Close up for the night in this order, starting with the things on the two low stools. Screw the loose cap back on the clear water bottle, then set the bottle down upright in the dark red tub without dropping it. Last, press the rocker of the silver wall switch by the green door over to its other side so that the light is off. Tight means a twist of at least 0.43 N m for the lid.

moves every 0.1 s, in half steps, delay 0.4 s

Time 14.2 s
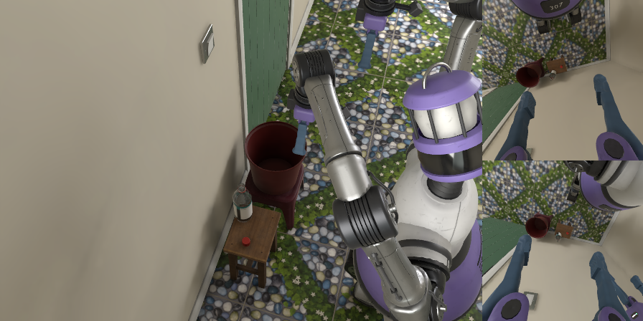C556 R568707469500600500469500405100e634689494 L527728422500600500469500405100e545688346

hold
R500504500 L500504500
R500512500e500512500 L500512500e500512500
R500522500e500526500 L500524500e500526500
R500534500e498536499 L500534500e502536501
R500544500e502540501 L500542500e500540500
R500552500e504544505 L500552500e497542498
R500546500e502542504 L500548500e497542498
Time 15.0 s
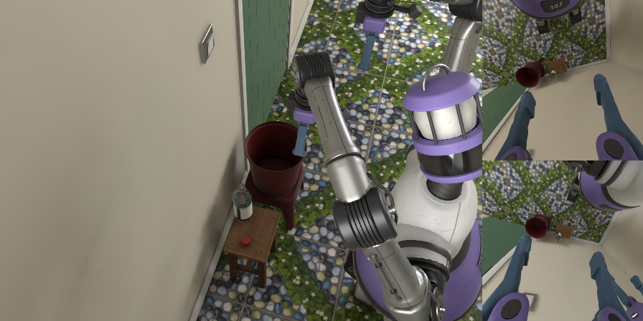C556 R568709469500600500469500405100e634690494 L527730422500600500469500405100e544689346

R500540500e500540500 L500540500e500540500
R500538500e500540500 L500538500e500540500
R500540500e500540500 L500540500e500540500
R500540500e500540500 L500540500e500540500
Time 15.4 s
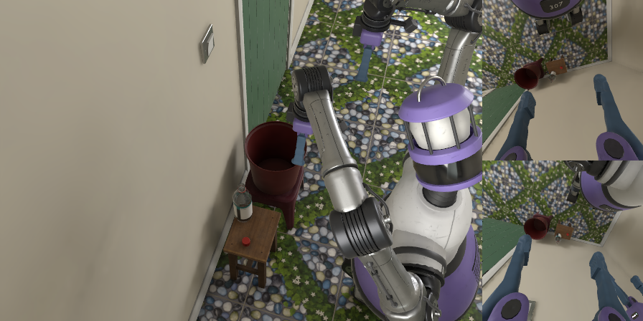C556 R568719469500600500469500405100e634699494 L527741422500600500469500405100e544698345

R500540500e500540500 L500540500e500540500
R500540500e500540500 L500540500e500540500
R500540500e500540500 L500540500e500540500
R500538500e500540500 L500540500e500540500
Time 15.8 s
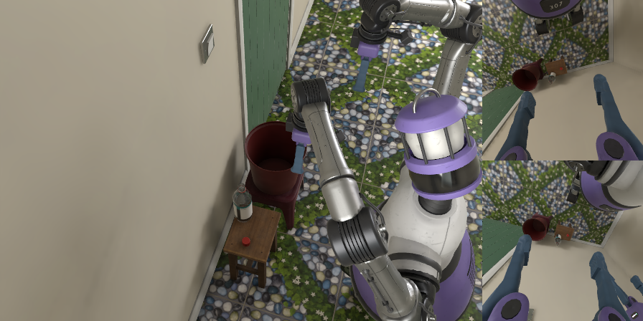C556 R568728469500600500469500405100e634708494 L527750422500600500469500405100e544707345

R500538500e500540500 L500540500e500540500
R500540500e500540500 L500538500e500540500
R500540500e500540500 L500538500e500540500
R500538500e500540500 L500538500e500540500
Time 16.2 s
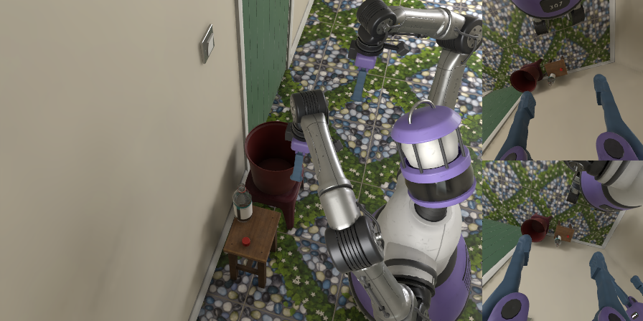C556 R568737469500600500469500405100e634718494 L527759422500600500469500405100e544716345

R500534500e499538497 L500534500e502540501
R500526500e497534493 L500526500e505538503
R500514500e498520496 L500514500e503522502
hold
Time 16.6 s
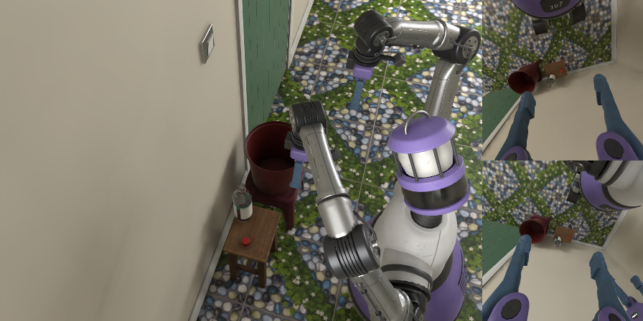C556 R568746469500600500469500405100e634727494 L527768422500600500469500405100e544725345

hold
hold
hold
hold
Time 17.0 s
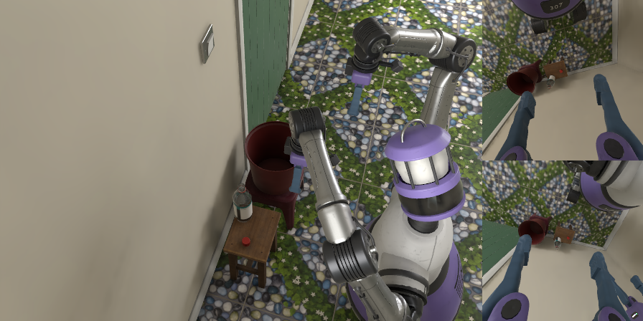C556 R568750469500600500469500405100e634734494 L527772422500600500469500405100e545733346

hold
R502500504499502502500
R502498511497504505500
R504496519494506506500
R505496525492510509500
R506496531489512512500e528518519
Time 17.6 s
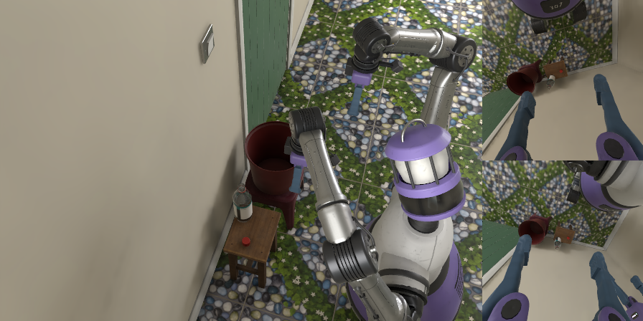C556 R568751469500600500469500405100e634733494 L527772422500600500469500405100e544732346

R510496538486514514500e533524522
R511496544483516515500e536532529
R511498551480518518500e537538535
R512500554478520519500e540546537
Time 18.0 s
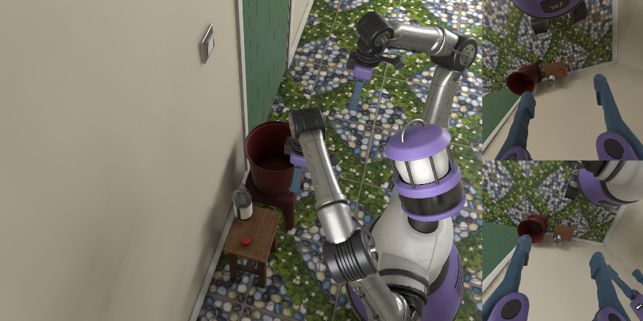C556 R568750472495600496464494407100e636736497 L527772422500600500469500405100e544732346

R511502558475520519500e538552540
R511506563472520520500e537560542
R509512566469522520500e533570544
R504518565465520520500e528578545
